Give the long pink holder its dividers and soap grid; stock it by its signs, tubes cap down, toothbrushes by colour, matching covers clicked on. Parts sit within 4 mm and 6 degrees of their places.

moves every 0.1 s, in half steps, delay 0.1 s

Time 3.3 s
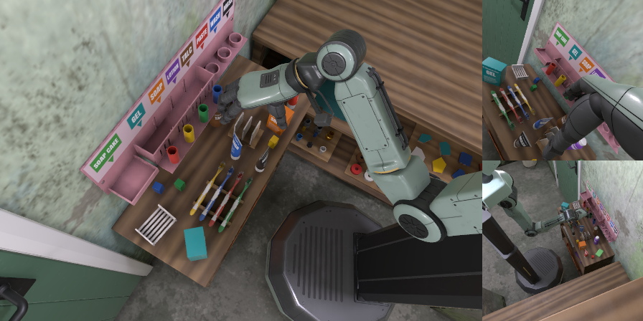C569 R518671338500600500401500512115t519487648i527625649m505626650r484626645e599652281

hold
Rm500498500
Ri497500500m500477498r500488501
Ri495500500m501448482r500451492
Ri494500499m502437455r502431465
Ri495500499m502456451r503443438
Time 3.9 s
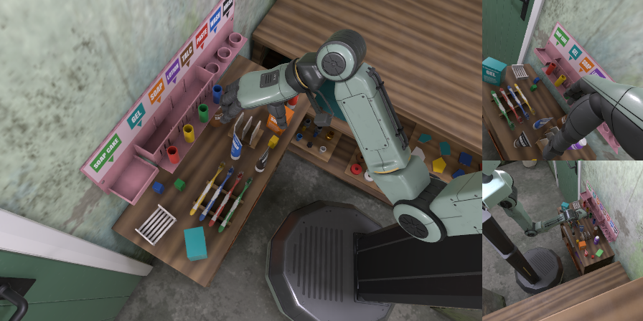C569 R518671338500600500401500512104t519487648i524625649m505596645r484604646e599652281

Rm502483467r504475447
Rm501496487
Rm500499493r500500492
Ri500501500m500500494
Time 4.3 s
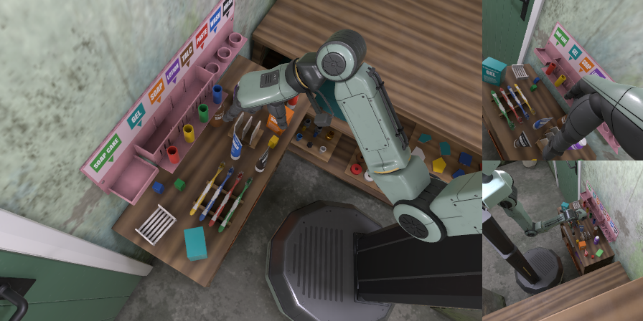C569 R518671338500600500401500512080t520487647i520620650m508553595r487548582e599652281

R501504502502502499500t500503501i500498500m500500496
R502512504506506499500t500507501i500494500
R504516505508508498500t500510501i500491500
R505516506508508498500t500510500i500491499
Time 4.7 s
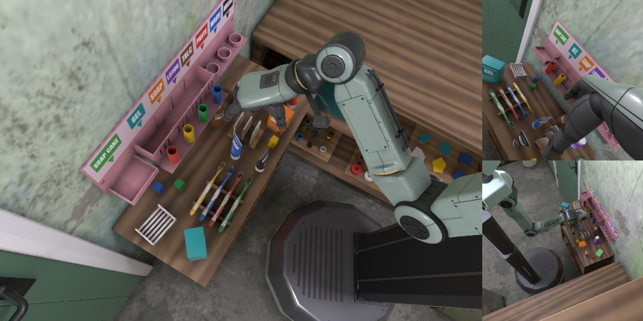C569 R518672338500600502401500514075t520490648i520616650m508553590r487548580e600652280

R503516507509508500500t500510500i500491500
R503516505509506500500t500510500i500491500
R503516505508506498500t500511500i500490500
R503518507508508498500t500511500i500489500
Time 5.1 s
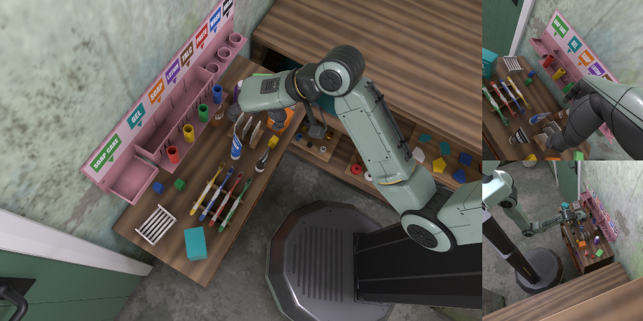C569 R519675340501600508402500520055t520504649i520604650m508553590r487548580e603653277

R504518505506508499500t500511500i500489500
R504516505509508500500t500510500i500489500
R503516507509508500500t500510500i500490500
R503516505508508498500t500510500i501490500
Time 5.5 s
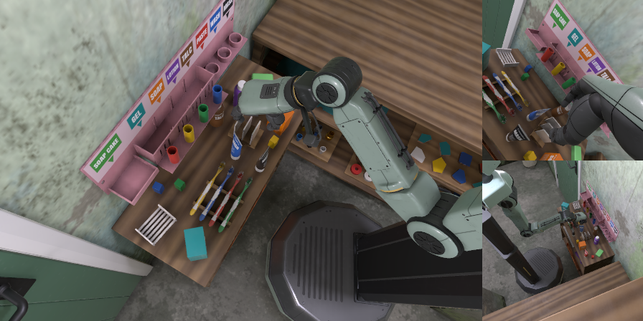C569 R520680342503599515404499526032t520519649i520588650m508552590r487548580e606653273

R503516505508508498500t500510500i501489500
R503516507509508500500t500510500i501489500
R503518507509508500500t500510500i500495500
R503518505508506498500i500498500
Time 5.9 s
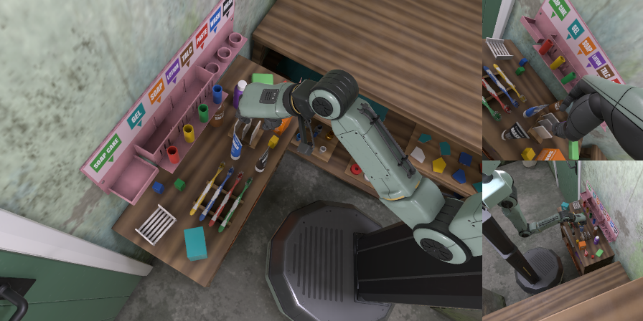C569 R521683343505598520405498531015t520530649i521576650m508552590r487548580e608653271

R503516505508506498500t500506498i501491498m500500499r500500499
R503516505508508498500t500501500i500498500m500500501r500501500
R503518505509508500500t500503500m500500501
R505518506509508500500t501506499i501495499m500500499r500500499
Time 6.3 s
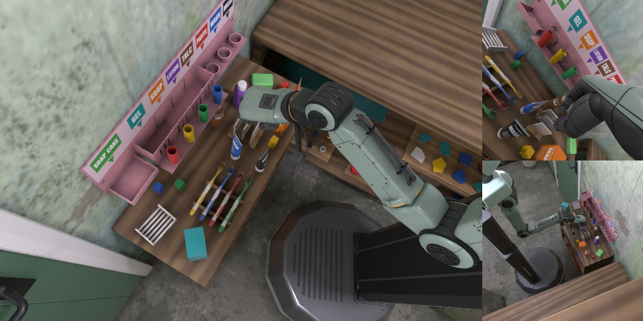C569 R521687345507596525407497537004t520538648i522569649m508552589r487548579e610653270

R505516506508508498500t502516495i503484494m500499496r500500496
R503516505508508498500t499500500i500501500m500500499r500500501
R503518505508508498500i498509503m500500502r500500502
R503518507506508499500t499494502i498509503
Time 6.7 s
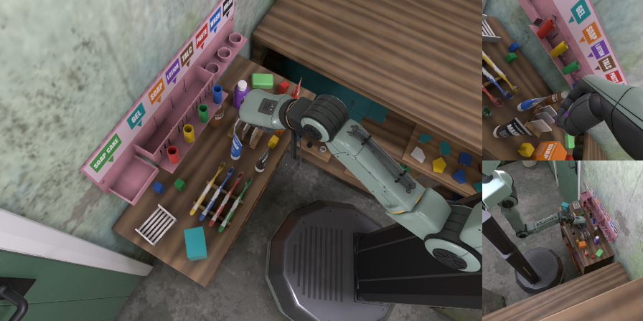C569 R522690347509595531409495542000t521546646i523563647m508552587r487549578e613653268

R503518507506508499500m500500501
R503516505509508500500
R503516505509508500500
R503516505508506498500
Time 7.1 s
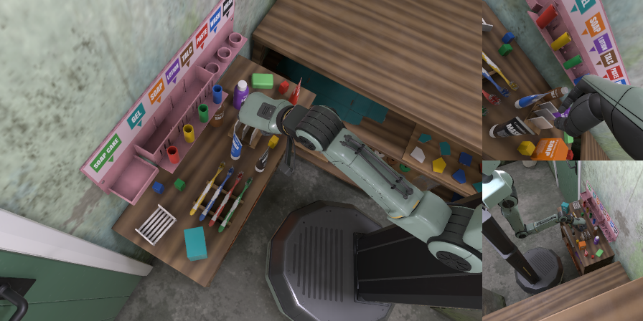C569 R523695348512592536413493548003t520540648i521572650m508552590r487549580e614652267

R503518507508506498500
R503518507508508498500
R503514505508508498500
R502510504506504499500
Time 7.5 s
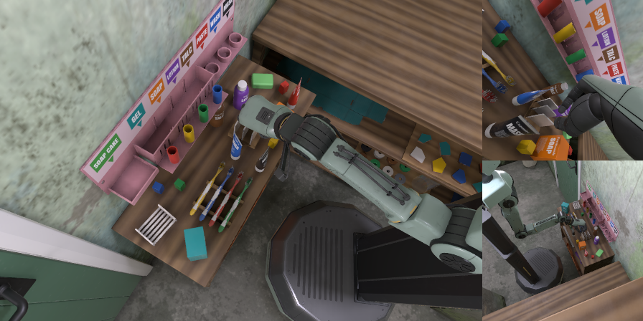C569 R524698350515590540415491552003t520540648i521572650m508552590r487549580e615652267

R501508502504502500500
R501506502
hold
hold
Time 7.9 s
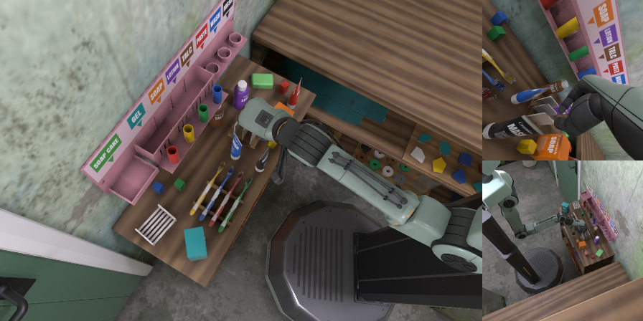C569 R524700351516589543416489554003t520540648i521572650m508552590r487549580e615652267

R500502500
R503522505500502500500
R504542509
R505544511503500501500
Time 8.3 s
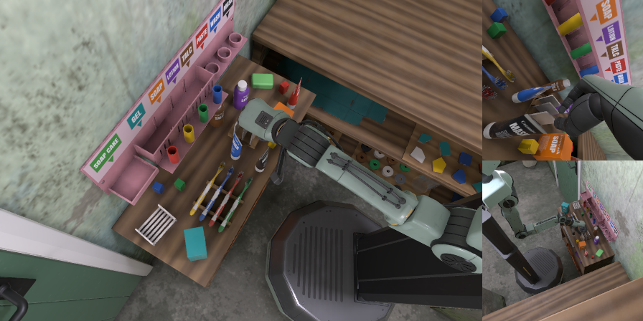C569 R525704352517589543417490554003t520540648i521572650m508552590r487549580e615652267

R502538510
R503524505
R501512502t500501500i500497500
R498504501t500505500i501494500
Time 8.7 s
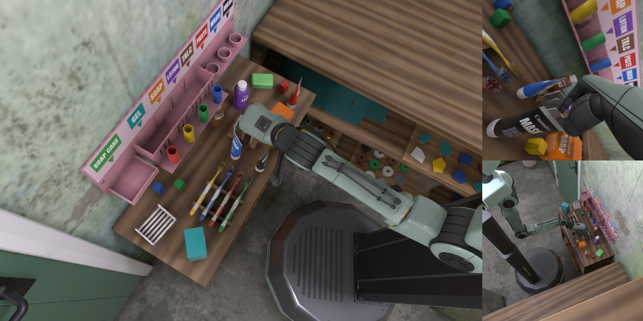C569 R525710353516588544417489554003t520540648i521572650m508552590r487549580e614652267

R496502502i501494500
Rt500504500i501494500
R499500503t500504500i501495499
R499500503t500499500i500497499
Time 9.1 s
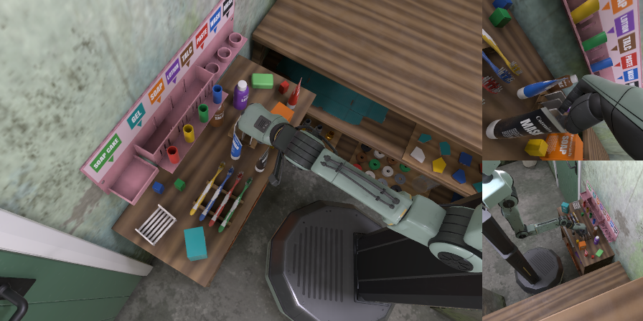C569 R525711354516588544417488554000t520545649i522565651m508552590r487549580e614652268

Rt500503499i500495498m500500499r500500499
Rt501508497i501492497m500500496r500500497
Rt501511497i502490497r500500496
R499496498t501510497m500500496r500500496
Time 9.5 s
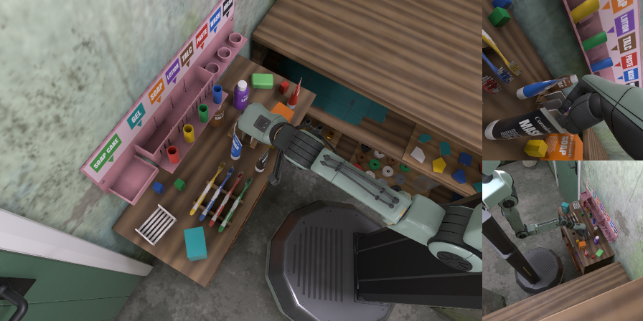C569 R525711354516588544417488554000t520545648i522564650m508552587r487549578e614652268

R499476498m500500496r500500497
R500450500m500500496r500500497
R500430500m500500496r500500497
R496418500499496498500m500500496r500501497
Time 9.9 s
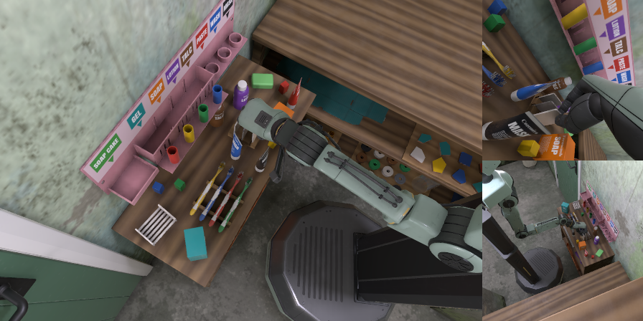C569 R524703354516588544417488554000t520546648i523564650m508552582r487549573e614652267

R486416502499482498500m500500496r500501497
R474418505500470500500
R470422507500464500500m500501497r500501497
R468426506500462500500
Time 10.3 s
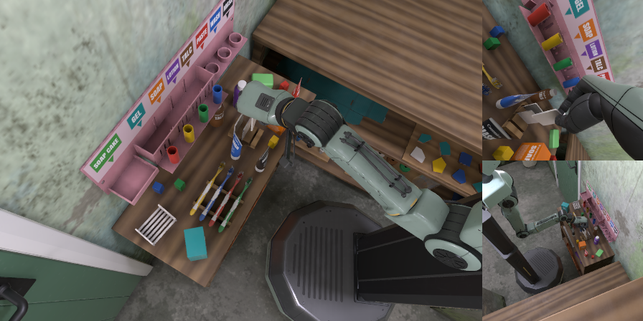C569 R520685354509588546409489540000t520546648i523564650m508553578r487550570e612653268

R468426506500462500500
R468426508499462498500t502509497r499501499
R468428508499462498500
R468432508498462501500
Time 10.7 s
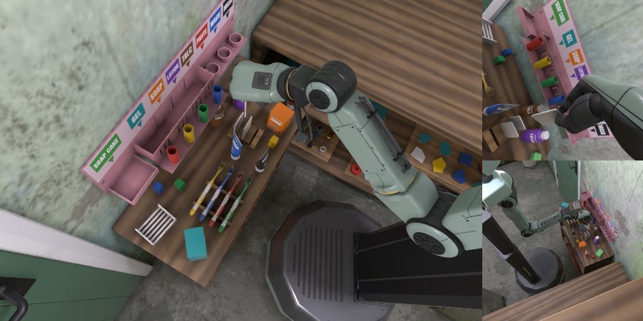C569 R512668356496588547401489511000t520546648i523564651m508553576r486551567e605653275

R468440508498462501500
R468448508499462498500
R468460508499462498500
R468470508498462501500
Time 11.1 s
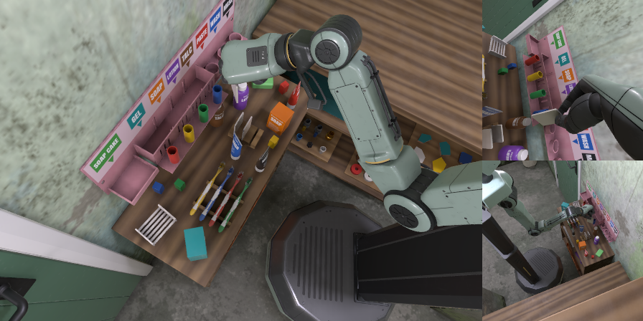C569 R505656357483588544402490482000t520546648i523564650m508553576r486551567e595651286

R468478508498462501500
R469486510497462499500
R467494511497462499500
R467498509500464500500
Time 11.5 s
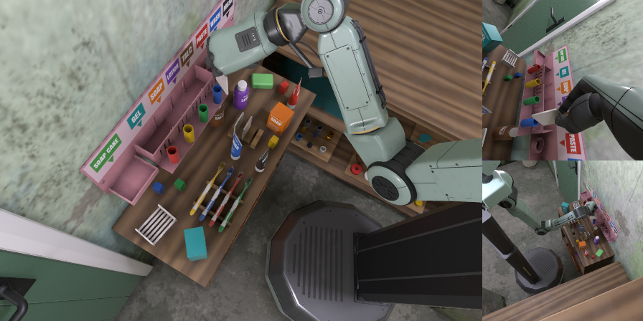C569 R497651359471589536412490454000t520546648i523564650m508553576r486551567e586647298

R468500508500464500500
R468500508498462501500
R467500509498462501500
R467500511500464500500
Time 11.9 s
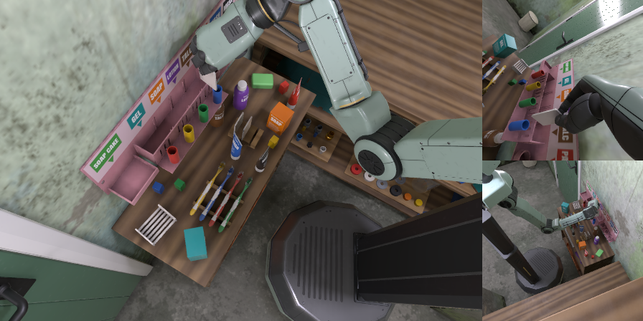C569 R490652360461589526429489430000t520546648i523564650m508553576r486551567e579641309

R467506511499472498500
R470512512499484498500
R480512509500494500500
R489506505
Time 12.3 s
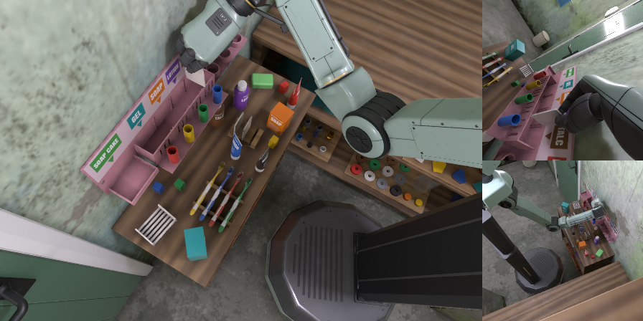C569 R482654362458589518443489419000t520546648i523564650m508553576r486551567e571635317

R496502502
hold
hold
hold
R499500503494502505500
